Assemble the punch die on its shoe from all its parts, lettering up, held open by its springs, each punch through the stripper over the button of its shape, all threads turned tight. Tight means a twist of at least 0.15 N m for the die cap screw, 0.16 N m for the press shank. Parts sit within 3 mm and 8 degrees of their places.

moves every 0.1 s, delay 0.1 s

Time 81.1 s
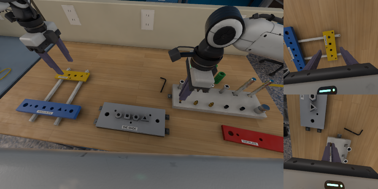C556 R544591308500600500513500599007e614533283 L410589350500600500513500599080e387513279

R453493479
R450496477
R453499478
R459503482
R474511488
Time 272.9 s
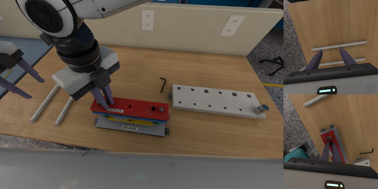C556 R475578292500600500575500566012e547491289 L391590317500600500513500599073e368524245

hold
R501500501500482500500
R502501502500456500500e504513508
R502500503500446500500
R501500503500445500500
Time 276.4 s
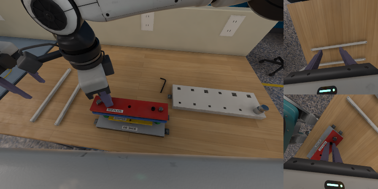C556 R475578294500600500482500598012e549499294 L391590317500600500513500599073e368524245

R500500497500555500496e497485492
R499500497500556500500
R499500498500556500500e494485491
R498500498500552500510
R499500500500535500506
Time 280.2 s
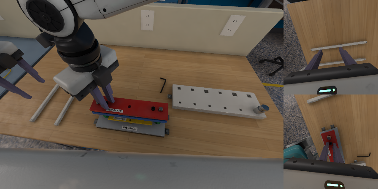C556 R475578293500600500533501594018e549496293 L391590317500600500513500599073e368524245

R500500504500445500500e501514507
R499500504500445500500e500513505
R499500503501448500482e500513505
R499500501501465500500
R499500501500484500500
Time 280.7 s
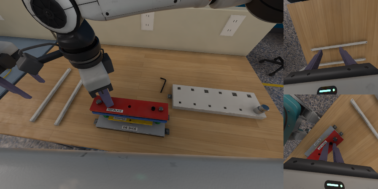C556 R475578295500600500439500579018e550504296 L391590317500600500513500599073e368524245

R499500500500495500500
R500500500
R500500500500500500500
hold
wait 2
R501500498500522500500e500492497
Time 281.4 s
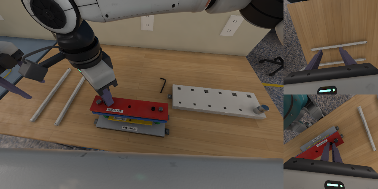C556 R475578295500600500432500574012e549504296 L391590317500600500513500599073e368524245

R502500497500544500500
R501500497500550500500
R501500497500551500500e499486494
R500500497500551500500
R499500497500551500500e497485492
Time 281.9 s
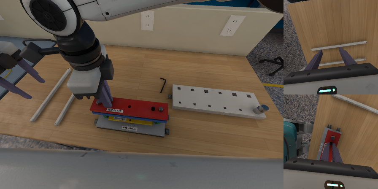C556 R475578294500600500517500599012e549497293 L391590317500600500513500599073e368524245

R499500498500552500500
R499500498500549500500
R499500500500530500500e497491494
R500500501500510500500
hold
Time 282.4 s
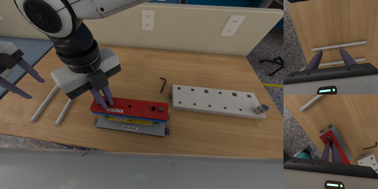C556 R475578292500600499574501568011e548492290 L391590317500600500513500599073e368524245

hold
R500500502501500500510
R500500502501500500507
hold
hold
R501500500500489500500
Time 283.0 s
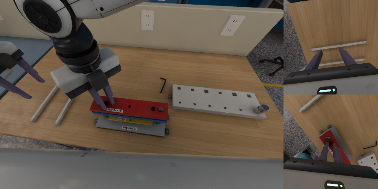C556 R475578293500600500574500567018e547491289 L391590317500600500513500599073e368524245

R502500501500471500500
R501500503500459500500e503511507
R501500503500456500500
R500500502500455500500
R500500503500455499500e501512506
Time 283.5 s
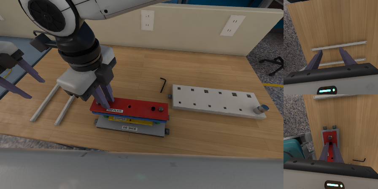C556 R475578294500600500520500598018e550498293 L391590317500600500513500599073e368524245

R500500503500464500483
R500500501500480500500
R500500500500492500500
hold
hold
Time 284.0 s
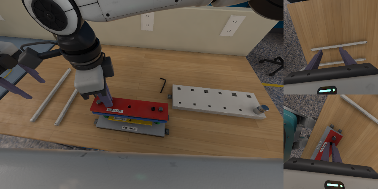C556 R475578294500600499476501597011e550501295 L391590317500600500513500599073e368524245

hold
hold
R500500499500517500500
R500500498500534500500e499489495
R499500498500541500500
R499500498500542500500
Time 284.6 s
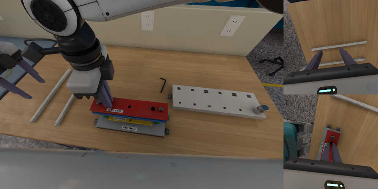C556 R475578294500600499515501599011e549498293 L391590317500600500513500599073e368524245

R498500498500542500500e497488493
R497500499501542500500
R496500500501542500500
R493500502501539502500e496489493
R495501505502524502500
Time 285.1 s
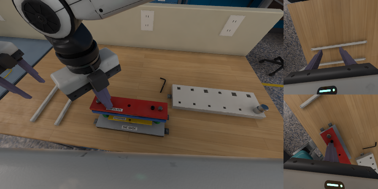C556 R475578291501600498580500560000e547491290 L391590317500600500513500599073e367524246

R496501506502508502500
hold
R497500507501500501500
hold
hold
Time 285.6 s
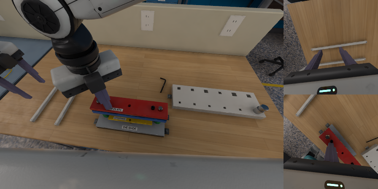C556 R475578291501600498584500554000e547491289 L391590317500600500513500599073e368524246

R499501501500500500500
hold
hold
hold
hold
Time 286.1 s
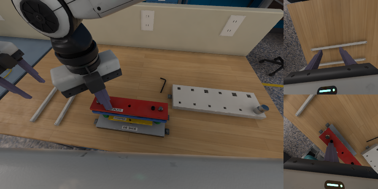C556 R475578291501600498585500553000e547491289 L391590317500600500513500599073e368524245

R500500500500500500500
hold
hold
hold
R500500501500500500518
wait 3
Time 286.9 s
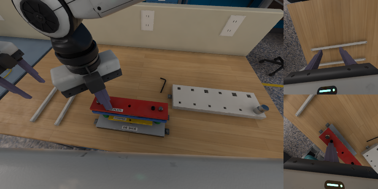C556 R475578291502600497585500553008e547491289 L391590317500600500513500599073e368524245

hold
hold
R500500500501494500500
R499501505502475502500
R499502508502458503500e507512508
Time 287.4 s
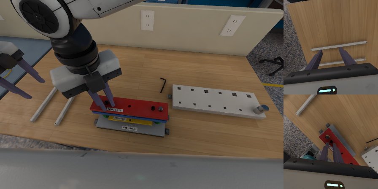C556 R475578292501600499575500566018e548492290 L391590317500600500513500599073e368524245

R500501507501451501500e506513508
R501500505501450500500e504514508
R500500503500450500500e503513507
R500501503500450500500
R499500503500449500500
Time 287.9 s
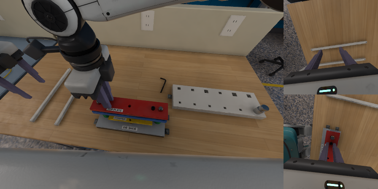C556 R475578294499600500490500599018e550500294 L391590317500600500513500599073e368524245

R499500503500453500482e500510504
R500500502500470500500
R500500501500487500500
R500500500500496500500
hold
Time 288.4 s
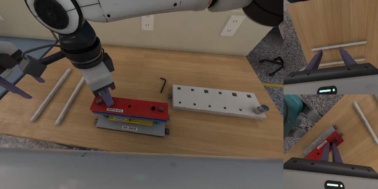C556 R475578295500600499444500583012e550503296 L391590317500600500513500599073e368524245

hold
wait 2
R501500498500521500500
R501500497500543500500
R501500497500551500500e499486494
R501500497500552500500
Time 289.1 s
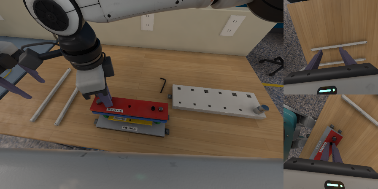C556 R475578294499600500492500600012e550500294 L391590317500600500513500599073e368524245

R500500497500552500500e497485493
R499500497500552500500
R498500498500552500500e494485491
R498500499500549500500
R499500500500530500500
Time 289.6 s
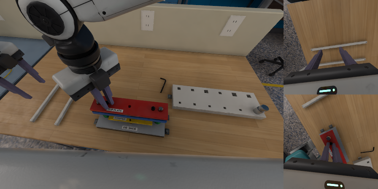C556 R474578293500600500577500563012e547492290 L391590317500600500513500599073e368524245

R500500501500511500500
hold
R501500501
R501500501500500500510
R501500501500500500506
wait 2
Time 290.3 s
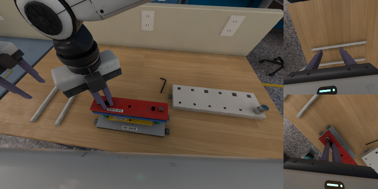C556 R474578293499600500583500556012e547492290 L391590317500600500513500599073e368524245

hold
hold
R500500500500496500500
R501500501500476500500e502505503
R502500502500454500500
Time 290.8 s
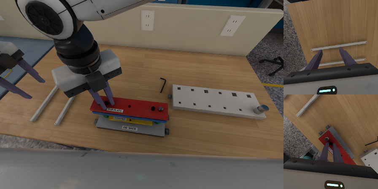C556 R475578293500600500573500568018e548493290 L391590317500600500513500599073e368524245

R502500503500445500500e505515509
R501500503500444500500
R500500503500443500500e503514507
R500500503500447500483
R500500502501465500500
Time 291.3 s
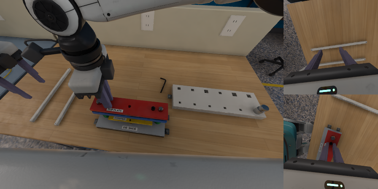C556 R475578295500600499478501597018e550501295 L391590317500600500513500599073e368524245

R500500501500484500500
R500500500500494500500
hold
hold
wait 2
R500500499500519500500
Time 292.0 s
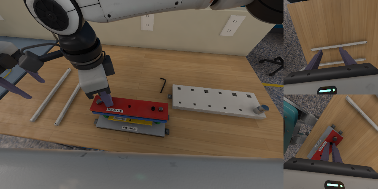C556 R475578295500600500463500593012e550502295 L391590317500600500513500599073e368524245

R500500498500538500500e499489495
R500500497500545500500
R500500498500545500500
R499500498500545500500e497486493
R499500498500546500500
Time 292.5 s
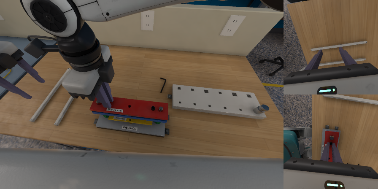C556 R475578293500600500532500595012e549496292 L391590317500600500513500599073e368524245

R498500499500546500500
R498500500500543500500e495487492
R499500500500527500500
hold
R501500501
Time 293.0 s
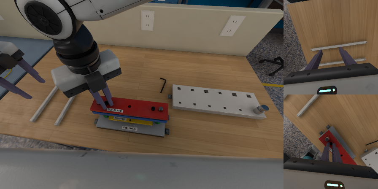C556 R474579293499600500584501554012e547491289 L391590317500600500513500599073e368524245

hold
R501500501501500500510
R501500501501500500506
hold
hold
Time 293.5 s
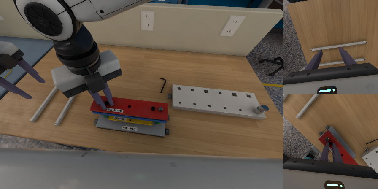C556 R474579293499600501584500554022e547491289 L391590317500600500513500599073e368524245

R500500500500497500500
R501500501500479500500
R502500502500460500500
R502500502500452500500e504514508
R501500502500454499483
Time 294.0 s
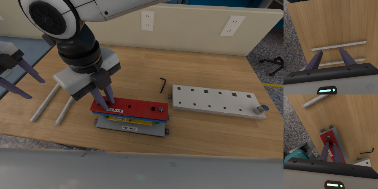C556 R475578293499600500548500588017e549496292 L391590317500600500513500599073e368524245

R500500502500469500500
R501500502500485500500
hold
R500500501500499500500
hold
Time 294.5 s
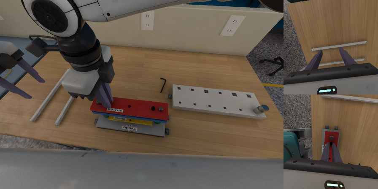C556 R475578294499600500519500598012e550499294 L391590317500600500513500599073e368524245

hold
R500500499500516500500e498492496
R500500498500533500500
R499500498500540500500
R499500499500538500500
R499500500500523500500e496491495
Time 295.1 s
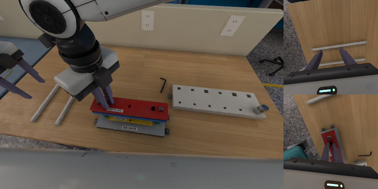C556 R475578293499600500566501575012e549494291 L391590317500600500513500599073e368524245

hold
R500500501501502500500
hold
hold
R501500501500499499510
